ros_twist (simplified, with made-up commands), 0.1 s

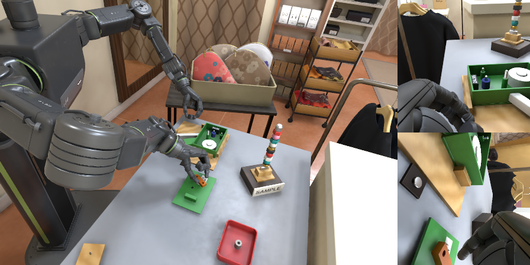R 518 -201 30, 37 -54 -76, 82 57 -1, 13, tips 13 22 104, 13 57 105, 6 36 62, -8 34 55, -18 33 50. L 497 103 39, -11 -61 -78, -98 17 1, 18, tips 13 -24 104, 20 -56 105, 6 -54 105, -8 -36 47, -18 -35 43. Base. Camera 439 -676 585, 9 77 -63, 100 -6 8

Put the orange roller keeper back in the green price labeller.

right_twist: {linear: {x: 0.004, y: 0.000, z: -0.013}, angular: {x: 0.00, y: 0.00, z: 0.00}}
right_gripper: {position: 0.013}
right_thumb: {thumb_x: 0.000, thumb_y: 0.000, thumb_z: 0.000}
right_index: {index_x: 0.000, index_y: 0.000, index_z: 0.000}
right_middle: {middle_x: 0.000, middle_y: 0.000, middle_z: 0.000}
right_ring: {ring_x: 0.000, ring_y: 0.000, ring_z: 0.000}
right_little: {little_x: 0.000, little_y: 0.000, little_z: 0.000}
left_twist: {linear: {x: 0.000, y: 0.000, z: 0.000}, angular: {x: 0.00, y: 0.00, z: 0.00}}
left_gripper: {position: 0.003}
left_thumb: {thumb_x: 0.000, thumb_y: 0.000, thumb_z: 0.000}
left_index: {index_x: 0.000, index_y: 0.000, index_z: 0.000}
left_middle: {middle_x: 0.000, middle_y: 0.000, middle_z: 0.000}
left_ring: {ring_x: 0.000, ring_y: 0.000, ring_z: 0.000}
left_little: {little_x: 0.000, little_y: 0.000, little_z: 0.000}
cmd_vel: {linear: {x: 0.000, y: 0.000}, angular: {z: 0.00}}
